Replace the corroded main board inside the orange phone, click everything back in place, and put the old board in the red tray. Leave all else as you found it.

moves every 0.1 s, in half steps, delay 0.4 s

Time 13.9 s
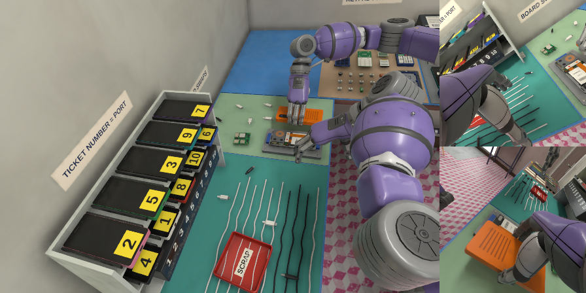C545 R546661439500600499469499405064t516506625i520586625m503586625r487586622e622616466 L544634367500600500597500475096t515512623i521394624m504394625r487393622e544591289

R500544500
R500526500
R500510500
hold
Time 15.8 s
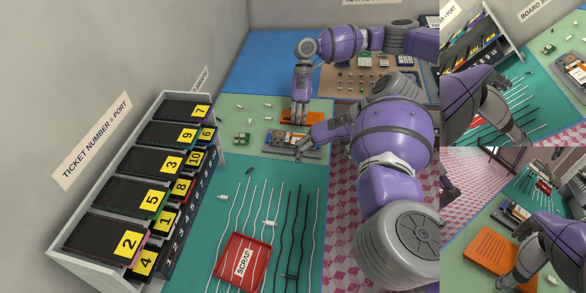C545 R550667447500600500469500405085t516497624i521596626m504596625r487596622e627618467 L544634367500600500597500475096t515512623i521394624m504394625r487393622e544591289

hold
hold
Ri500501500m500498500
Rt500498500i499503500m500486498r500492500
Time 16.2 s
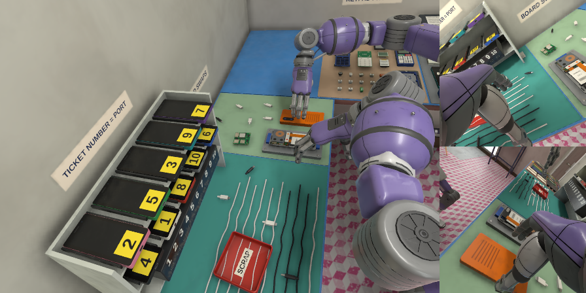C545 R550661448500600500469500405087t515496624i521597626m504598625r487598622e627615468 L544634367500600500597500475096t515512623i521394624m504394625r487393622e544591289

Rt500495500i497506499m501464485r501466492
Rt500493499i495506498m502453463r502447469
Rt500494499i496505499m502466457r502456454
Rm502485472r502480457
Rm501496490r501496476
Rm500498494
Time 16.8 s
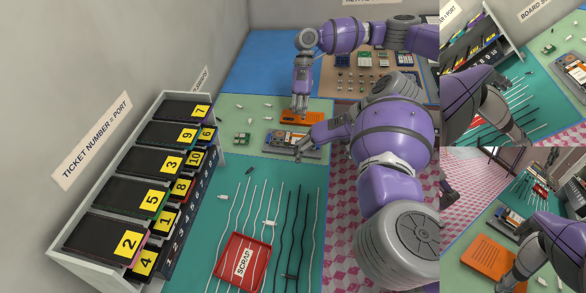C545 R550661448500600500469500405078t515492624i518602625m504569615r488572617e627615468 L544634367500600500597500475096t515512623i521394624m504394625r487393622e544591289

Rm500499495r500500497
R496500493t500505501i499495501 L493512527
R487498478t500511501i499489501 L479532575
R470500457t500514501i500488501 L480530569
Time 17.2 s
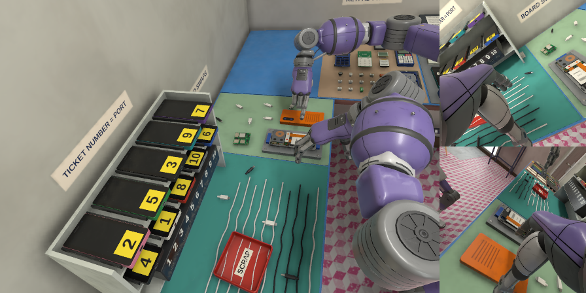C545 R550661448500600500469500405071t515488623i515604624m506544579r490540568e627615468 L544634367500600500597500475096t515512623i521394624m504394625r487393622e544591289

R454500437t500512497i500492498 L500500498
R442498417t500511491i500492490 L514476444
R437496406t501513483i501489483e433506473 L516474438
R443502415t501511493i500492496m500500499r500500499e437504472 L509486463
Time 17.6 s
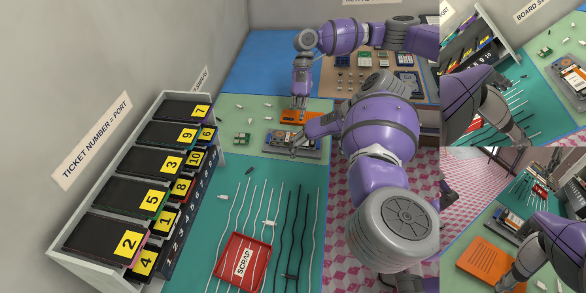C545 R549661444500600500469500405058t515496624i515594626m506543575r490540566e626615467 L542638376500600500597499475096t515512623i521394624m504394625r487393622e543593295

R453504434t500515497i502486497m500500497r500500497e449504475 L503494486
R468508455t499500496i500499494m500501500r500501500
R485516478t500505497i501494495m500500499r500500499
R496520493t501514495i502487495m500500497r500501498
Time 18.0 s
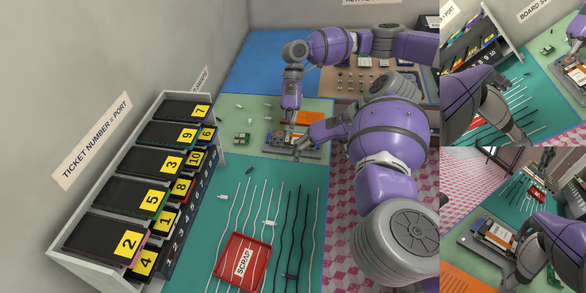C545 R537661427500600500470500405033t516514612i516580613m506543575r490540566e614617463 L544635368500600500597500475096t515512623i521394624m504394625r487393622e543593291

Rt500496500i500502497m500500501r500500501
Rt500490498i499510498 L500500500
Rt500488499
Rm500500501
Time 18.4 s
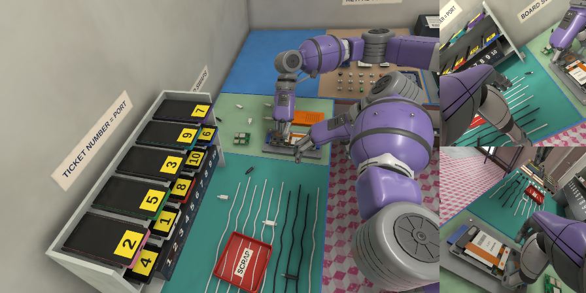C545 R531663419500600500469500405022t516521609i516572610m506544573r490540565e606618459 L544634367500600500597500475096t515512623i521394624m504394625r487393622e544592289

R500506500
R500518498
R500526498
R500530500500498500500
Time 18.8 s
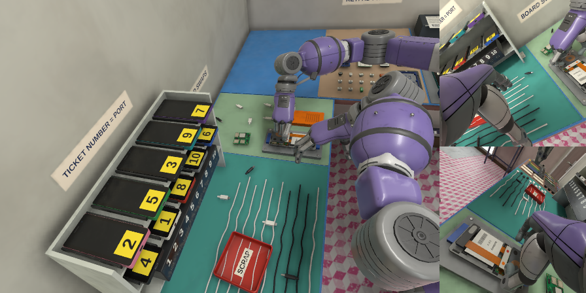C545 R531664419500600500469500405029t516517608i516577608m506544574r490541566e606619459 L544634367500600500597500475096t515512623i521394624m504394625r487393622e544592289

R500526500
R500522500
R500514500
R500506500
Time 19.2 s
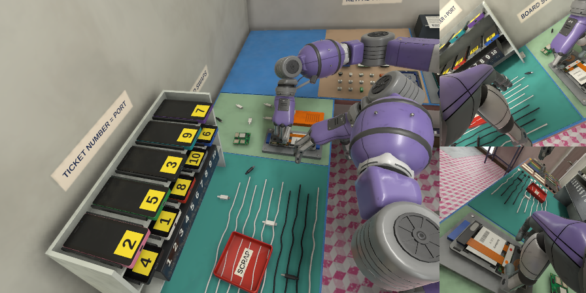C545 R531668419500600500470500405031t516516607i516579608m506544574r490541566e606621458 L544634367500600500597500475096t515512623i521394624m504394625r487393622e544592289

hold
Rt499500500
hold
Ri501495500
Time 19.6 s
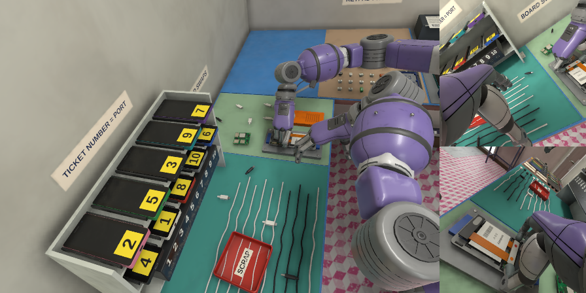C545 R531671419500600500470500405031t516515607i516579608m506544574r490541566e606623458 L544634367500600500597500475096t515512623i521394624m504394625r487393622e544592289

R498504500
Ri501495500
Ri500499499
Rt500505499i500496498m500500499r500500499
Rt500510499i501491497m500500497r500500497 L500500500
Rt501513498i502489496
R500502500t500512498m500500497r500500497
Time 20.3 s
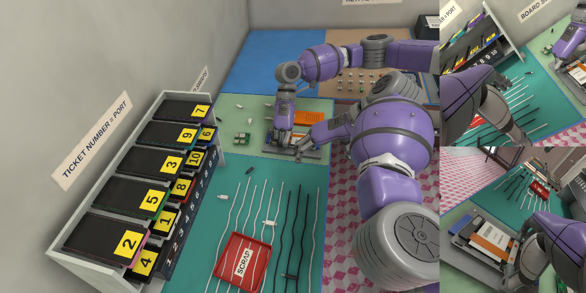C545 R531671419500600500470500405029t516515607i517574608m506544574r490541566e606623458 L544634367500600500597500475096t515512623i521394624m504394625r487393622e544592289

Rt501514497i502488497m500500497r500500497
Rm500500497
Ri502487496m500500497r500500497
hold
Rt500512497m500500497r500501497
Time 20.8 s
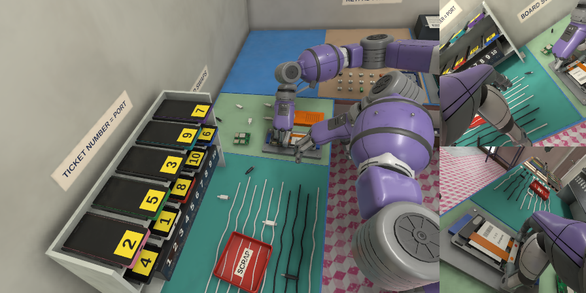C545 R531672419500600500470500405026t516517607i517573607m506544571r490541562e606623458 L544634367500600500597500475096t515512623i521394624m504394625r487393622e544592289

hold
Rm500500497r500501498
R500498498
R500492498
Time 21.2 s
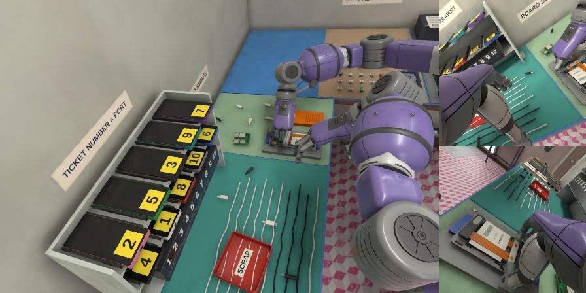C545 R531672419500600500470500405026t517518607i517574607m506544567r490541559e606623458 L544634367500600500597500475096t515512623i521394624m504394625r487393622e544592289

R498486500m500501499r500501499
R500484500
R500478500t500508498i501491497r500501500
R500472500t500505498i500494498m500500501r500500501
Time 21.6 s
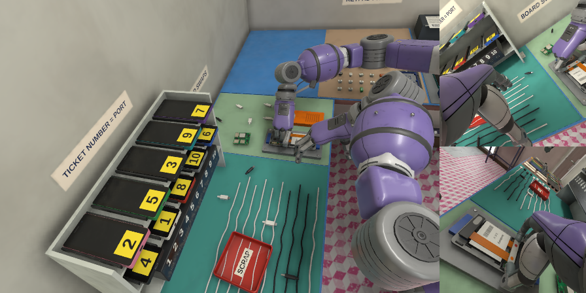C545 R531671419500600500470500405026t516518607i517574608m506544564r490542556e606623458 L544634367500600500597500475096t515512623i521394624m504394625r487393622e544592289

R504480501500508500500t501503499i500496499m500499503r500499503
R509488506500520500500
R517494513500538500500e547488526
R524498518500558500500i501495498e565482535
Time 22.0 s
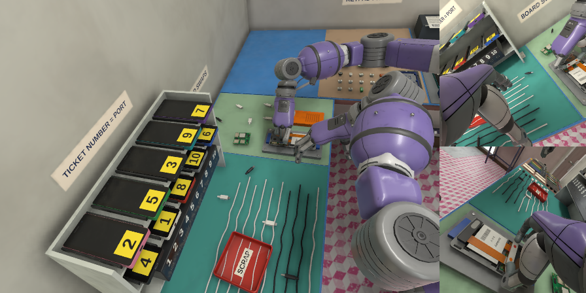C545 R531668419500600500470500405025t516518607i517573608m506545563r490543556e606621458 L544634367500600500597500475096t515512623i521394624m504394625r487393622e544592289

R531500522500570500500
R535500523500576500500t500504498i501494498m500500501
R535500523498578500500r500500501
R533500523498578500500m500500502
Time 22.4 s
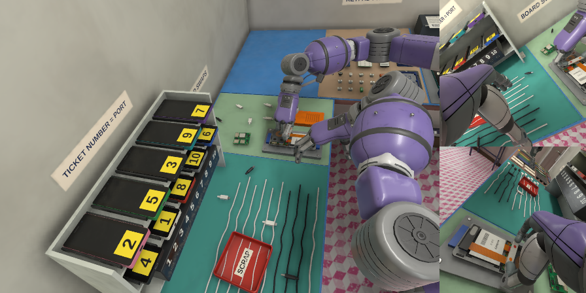C545 R533665421500600500452500412025t517518607i516573608m506544566r490542559e611620461 L544634367500600500597500475096t515512623i521394624m504394625r487393622e544592289

R533500525498580500500t499504499r500499502
R533500523500578500500
R533500525500578500500m500500501
R531500524500576500500r500500501
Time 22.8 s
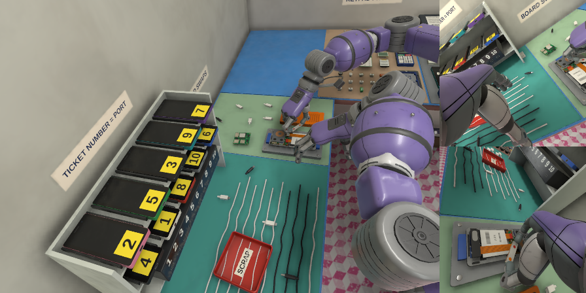C545 R540665426500600500413500450025t517519607i517573608m506544567r490542559e627616468 L544634367500600500597500475096t515512623i521394624m504394625r487393622e544592289

R526512519500562500500
R517534513500544500500
R511552507500524500500e495512497
R503556503500510500500
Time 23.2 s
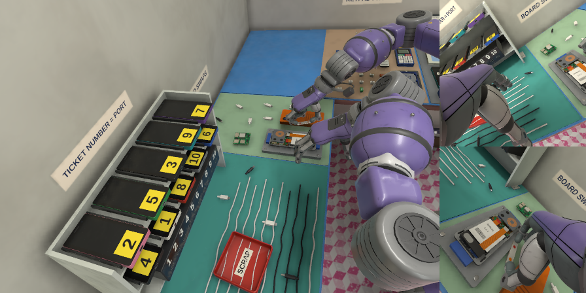C545 R547665430500600500400500496025t517519607i517573608m506544568r490541561e636614470 L544634367500600500597500475096t515512623i521394624m504394625r487393622e544592289

R500546500m500500499r500500499
R500532500r500500498
R500516500m500500498
Rr500501499
